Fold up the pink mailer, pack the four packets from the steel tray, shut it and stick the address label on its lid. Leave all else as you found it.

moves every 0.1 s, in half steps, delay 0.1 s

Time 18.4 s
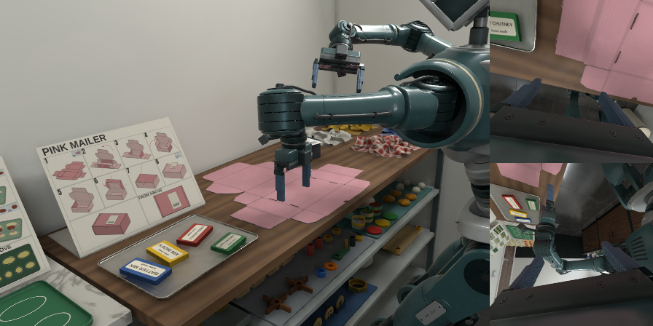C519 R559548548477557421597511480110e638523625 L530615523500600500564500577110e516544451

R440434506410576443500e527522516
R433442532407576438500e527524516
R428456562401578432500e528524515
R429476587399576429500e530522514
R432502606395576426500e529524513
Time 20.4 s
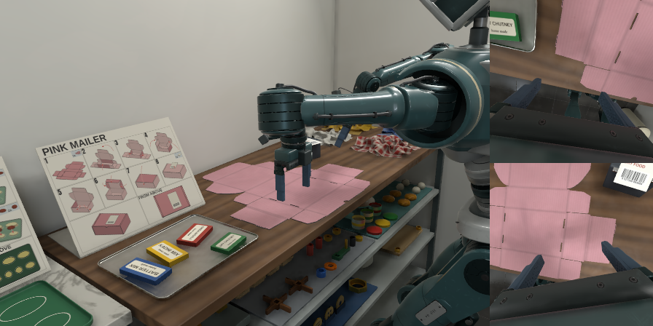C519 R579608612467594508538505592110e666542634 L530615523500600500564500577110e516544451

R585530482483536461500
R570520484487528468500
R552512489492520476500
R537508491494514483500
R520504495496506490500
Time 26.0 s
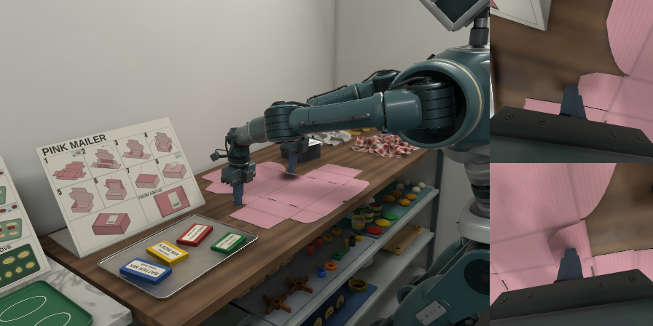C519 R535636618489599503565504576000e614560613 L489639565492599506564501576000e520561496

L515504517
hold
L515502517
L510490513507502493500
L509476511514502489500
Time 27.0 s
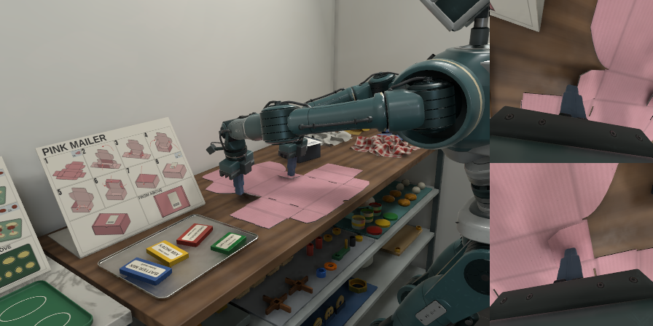C519 R535638618493599508565499576000e610561609 L491630568504597522563480575000e518559490

L533480538515502486500
L534486540507500493500e503494517
L530486538500500500500
L533492541495500503500
L535504542493500504500
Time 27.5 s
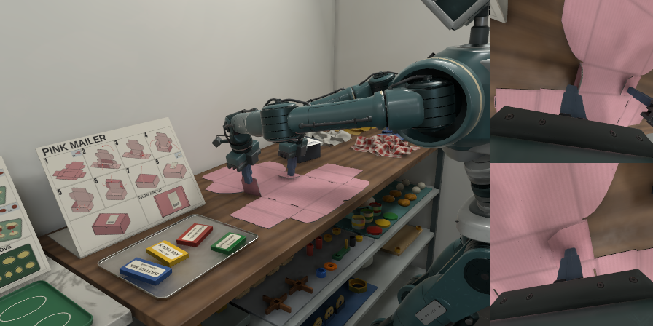C519 R534638618492599508565499576000e610561609 L499625577511595529562471573000e518558491

L534516543491500508500
L532526539486500511500
L528536534481500514500
L524544527478500518500
L516550518480500517500
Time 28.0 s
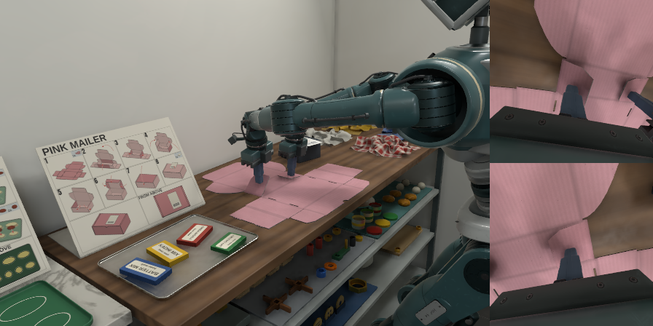C519 R534638618492599508565499576000e610561609 L507631587501599517564486575000e524559505

L510550513483500515500
L504534507489500509500
L502514503
hold
L501512502
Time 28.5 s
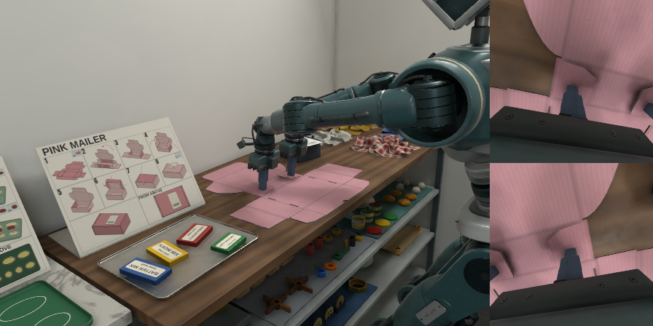C519 R534638618492599508565499576000e610561609 L509637589492599507565500576000e532562516

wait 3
R511490514 L485490488e484484486
R527468535 L466468472
R538452554e543464546 L451452455
R544450552498500501500e545462545 L455450450
R554466553 L459466438
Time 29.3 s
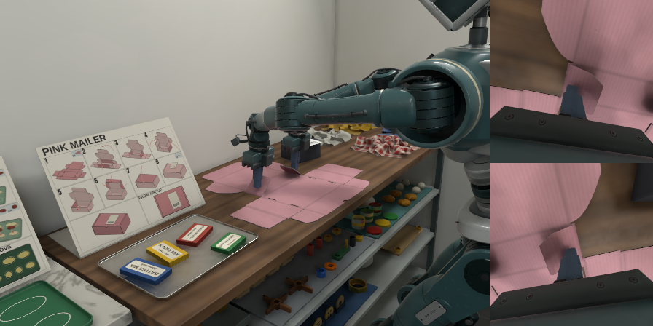C519 R539632624492599507565500576000e615557615 L504632584492599507565500576000e527558510

R566482546 L467482428
R578496512498500497500 L503498421496500498500
R588508476497500495500 L538508417e469484420
R594516454495500496500e573488535 L560514418495500496500e476484423
R594518451495500496500e572488528 L563516416497500495500e481488427
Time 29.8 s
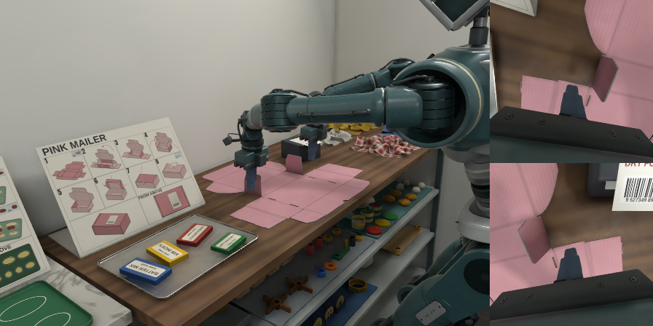C519 R557628630493600506565500576000e633552627 L501628565493600505565500576000e518552491

R595518448494500494500e569492523 L563516416497500495500
R595518448e565500518 L563518416497500495500
R597518447497500495500e566498515 L566518417494500494500
R595518448494500494500 L566518417
R593518449494500494500 L563518416495500496500
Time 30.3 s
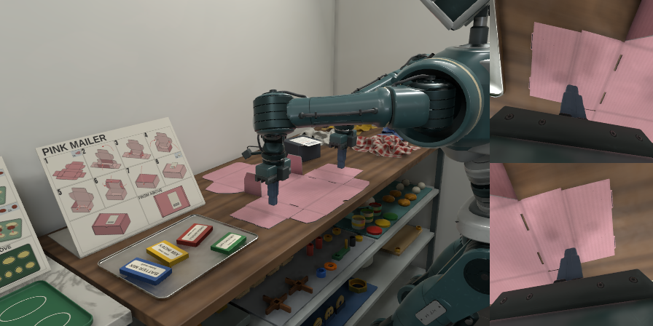C519 R582633617497600503565500576000e651550633 L518632543497600503565500576000e514550472

R588518452497500495500 L559518421497500495500
R557522467498500497500 L539522450497500495500
R520526487 L516526481
R502528499 L502528499
R498526501 L501526502
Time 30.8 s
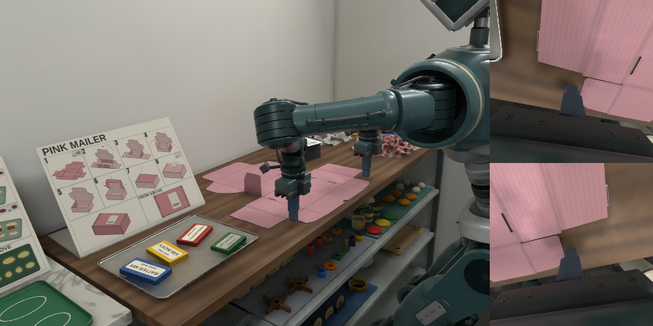C519 R599638608500600500565500576000e662552634 L530638528500600500565500576000e515552460

L501514502
R499510498
hold
hold
R495508492e487500498 L507508507
R492506486e486498500 L515506512
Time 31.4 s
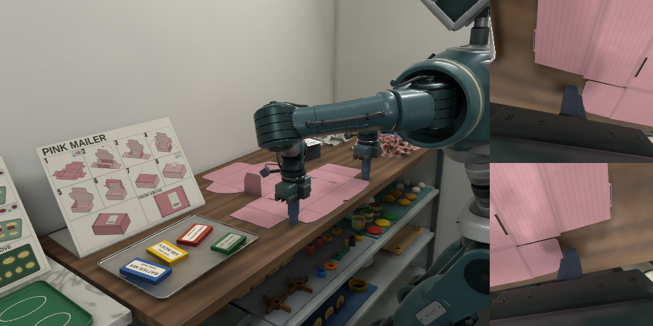C519 R599640608500600500565500576000e661553634 L530640528500600500565500576000e515554461

R486504481e480502498 L523506518
R485502479e480502498 L523504518
R490502485 L517504513
L514502510
L514490510507502493500
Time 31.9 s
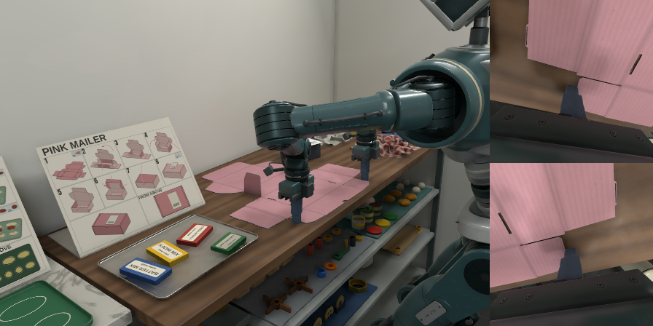C519 R597640606501600502565498576000e658553634 L532640530499600499564502577000e515554464

R493502488 L514476510513502487500
R496502493 L512462516520502483500
R500502496 L517460520523502481500e503484460
R501502497 L521462527525500480500
R498502497497500502500 L525466529525500480500
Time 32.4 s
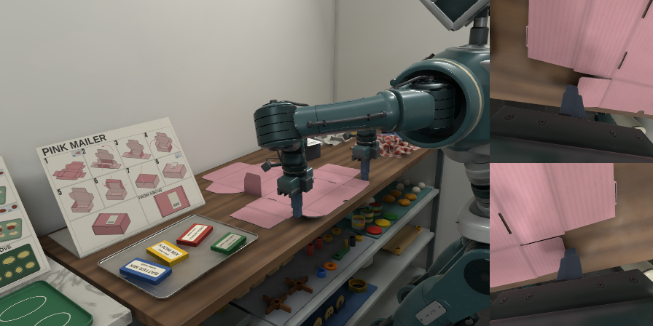C519 R597640606501600501565498576000e659553634 L533634530507599508564489576000e515552457

L528472534522500482500
L532480537517502485500
L534486540
L532486539502500499500
L533492541498500504500
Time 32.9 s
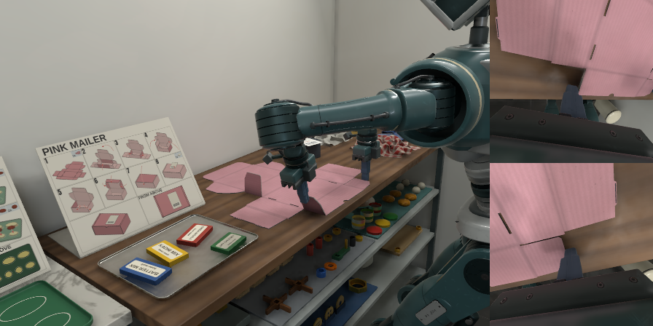C519 R598640606501600501565499576000e659553634 L540627538520596522562470573000e515552455

L534500543494500506500
L535514542491500508500
L534524540486500511500e501502589
L527534532482500513500e508502596
L522540528480500517500
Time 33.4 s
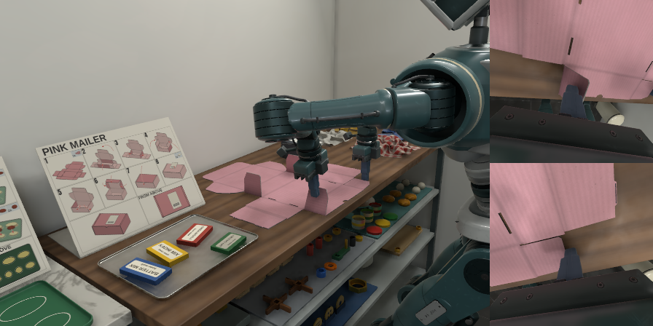C519 R598640606500600500565499576000e659553634 L548628548513598515564480574000e514552473

L517548520480500517500
R497502495 L513550513483500515500
R492502491 L506534506489500509500
R488502484
R485502483
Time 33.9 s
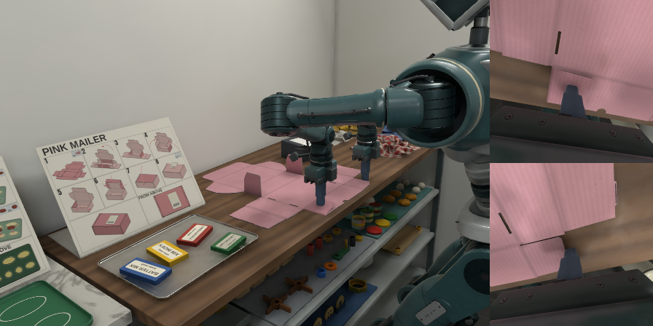C519 R597640606501600501565499576000e659553634 L552638553500600500565500576000e518555492

R486500485
R489488486491498508500
R491474489486498511500 L504512502
R488462489480500517500
R484462486477500519500
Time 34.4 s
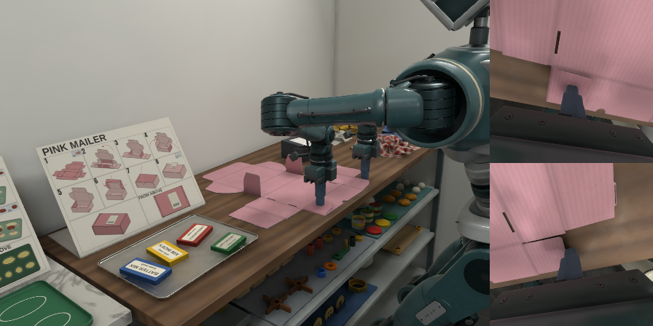C519 R597638605499600498565502576000e660552634 L552638553499600499565501576000e518554492

R480464479476500522500
R474466474476500522500
R471470469478500518500
R466476465484498512500
R466484465
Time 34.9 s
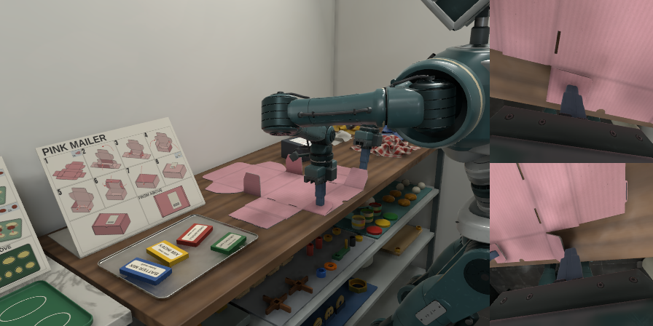C519 R593628601483597480563526573000e670551634 L552638553499600499565501576000e518555492

R466486465498500501500
R464494461503500498500e443492500
R464502461507500496500
R464514461511500491500
R468524463513502487500
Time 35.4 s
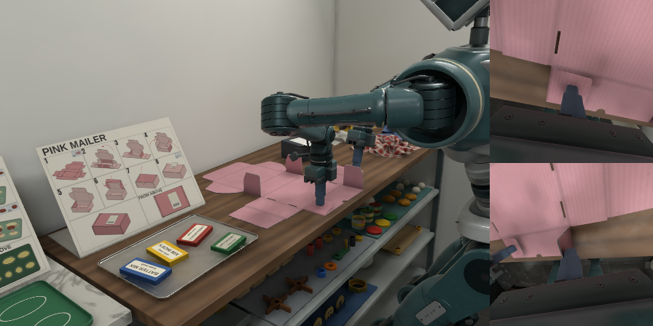C519 R585626591483596480563527573000e659550634 L552638553499600500565501576000e518555492

R471536469517500485500
R477542474520500483500
R483550480520500483500
R490550487518500484500e430512471
R494534494
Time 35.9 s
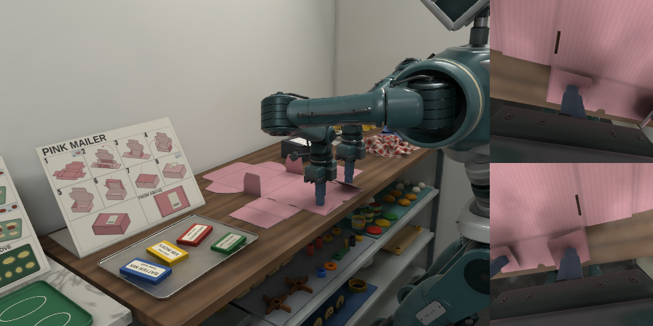C519 R578635583496600495565506575000e636553628 L552638553499600500565501576000e518555492

R497512499
R497510499500500500500
hold
hold
hold
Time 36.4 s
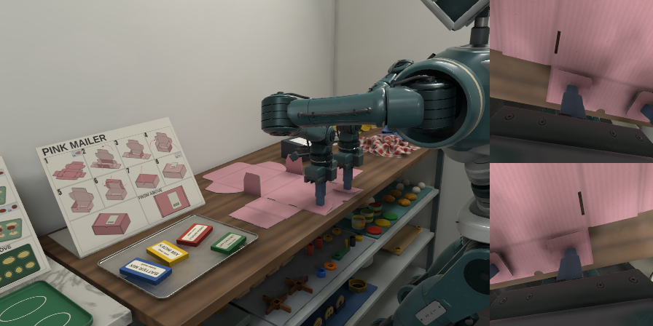C519 R577638582500600501565499576000e631554626 L552638553499600500565501576000e518555492

hold
R513486518 L489492486
R528464537 L473472472
R542450552 L459456457
R544450552 L459452453e485462438
R541464559500496500500 L456464445
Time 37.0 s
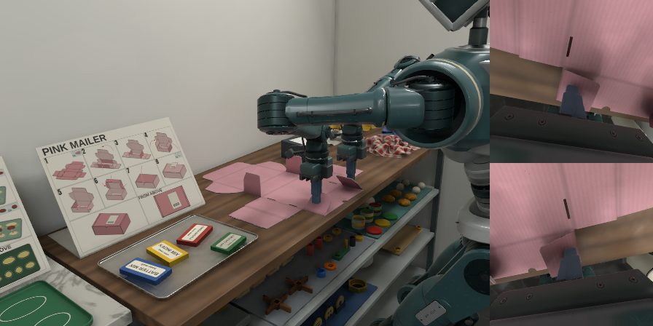C519 R582632589500600500565500576000e639550629 L547633548500600500565500576000e516551485

R533480560500490500500 L460476440
R502492548500478500500e528488506 L495492439
R471500532500468500500e483492496 L537506446
R452502525500462500500 L561516462
R453504520499460498540 L563520477
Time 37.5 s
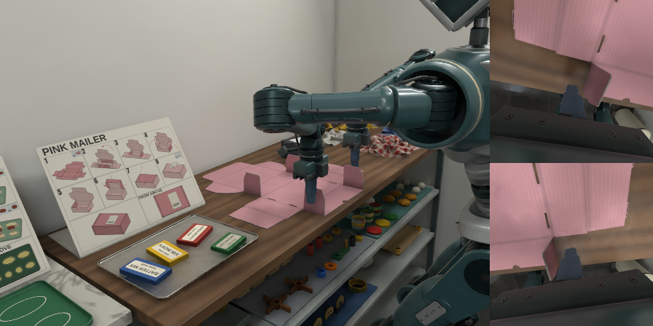C519 R586627601500600500554500584000e649546632 L544628533500600500565500576000e514547470

R454504517500460500540 L558524502
R457506510501460502540 L543524520
R460506504501462502540 L526518524
R462508495499462503540 L515512517
R464508487499462506540 L505506508
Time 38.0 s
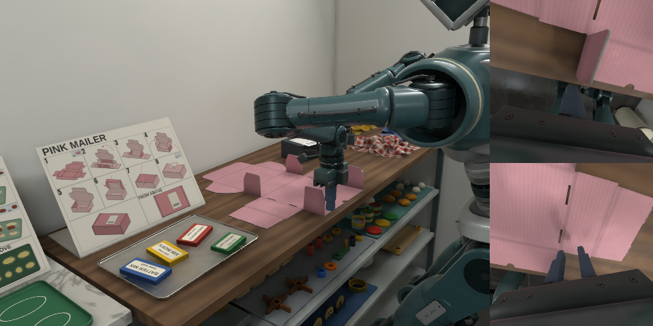C519 R574628605500600500521500598029e641547630 L557633534500600500565500576000e515551477

R466510483499462506540
R466510483500462504540e468506487
R467510481499462503534e471502487 L500500500
R467508481499462503500 L500500500
R467510481498462504500
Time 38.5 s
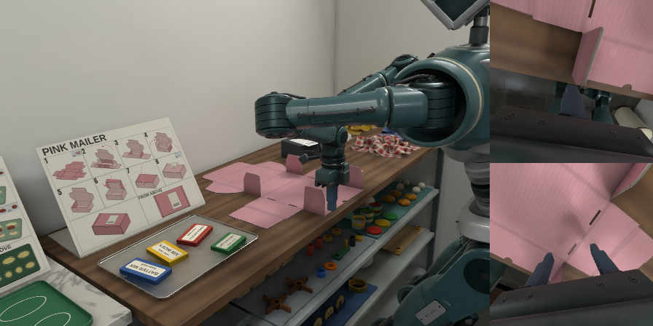C519 R565630601497600498487502599074e633549627 L557634535500600500565500576000e515552479

R467508481499462506500
R468510480499462506500
R467510481500462504500
R467510481499462503500
R467510481499462503500
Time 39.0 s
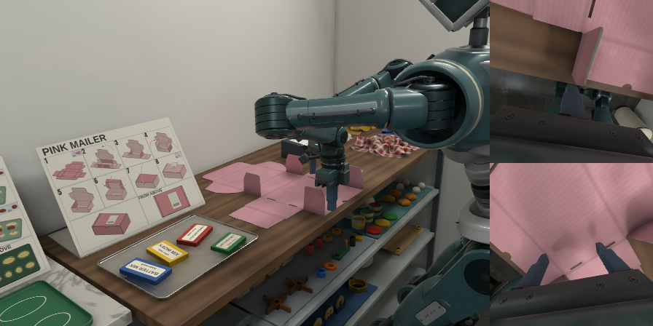C519 R557633596495600495454502589090e626553623 L557634535500600500565500576000e515552479

R468510480498462504500e471508480
R468510480499462506500
R470508481499464506500
R481506488499478503500
hold
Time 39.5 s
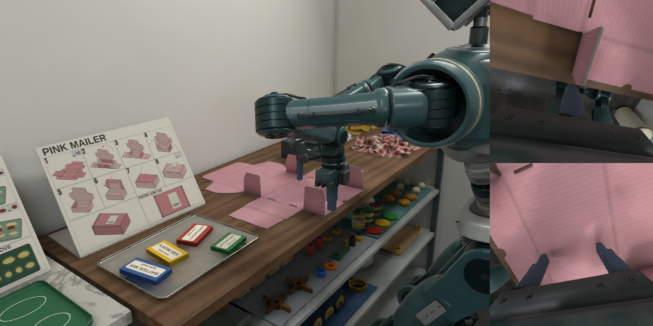C519 R549635590493599492427501568090e619556618 L557634535500600500565500576000e515552479

hold
R500500500500500500500
hold
hold
R499510498 L497500499
R499518498 L494502499
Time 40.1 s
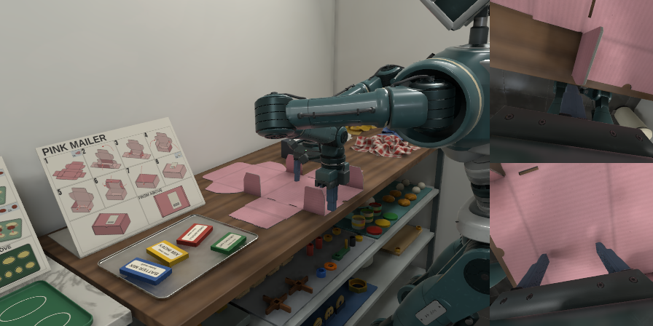C519 R547635590494599492424500565090e618556618 L557634535500600500565500576000e515552479

R499524498 L494502499
R500522500 L494502499500502500500
R499522498500502500500 L494502499
R499524498 L492502498
R501526497 L487504506
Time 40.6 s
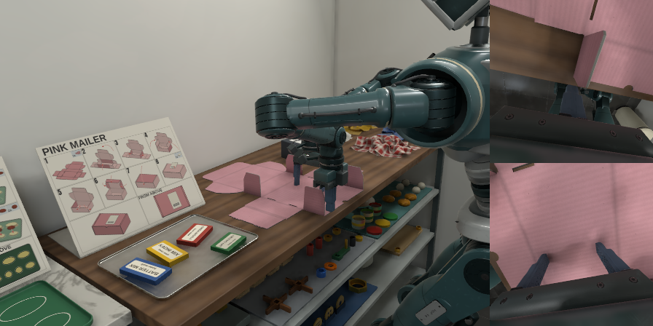C519 R547639590493599492425500566090e618559617 L556634534500600500566500575000e515552478

L482500513
L480478517
L480456517
L476448522e497466499
Re502512499 L469450529e500466504
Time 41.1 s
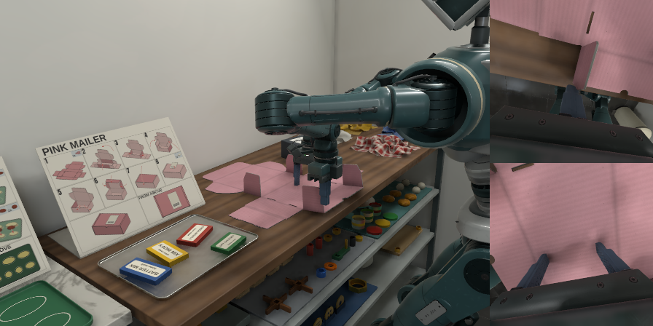C519 R547639590494600493425500566090e617559616 L552629537500600500566500575000e515550477

R501526497 L460458534
L456466539
L451476542
R503526498 L449488543
L449498546
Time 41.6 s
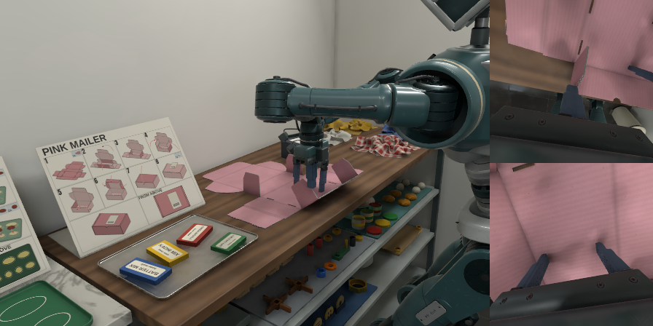C519 R547639590493599492425500566090e617559616 L543619545501600499566500575000e515544479

L449510543
L451520542
L457528536e505510527
L470524523
L484512512
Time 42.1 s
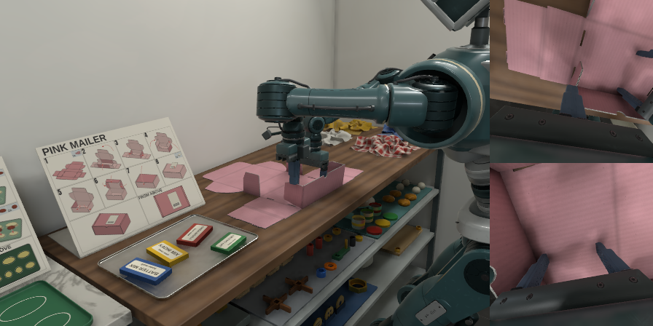C519 R547639590493599492425500566090e617559616 L532621556500600500566500575000e516545485

L471492525
L444472547501500502500
L425472565506500506500
L418484570509500511500
L415494572511500514500e515504547
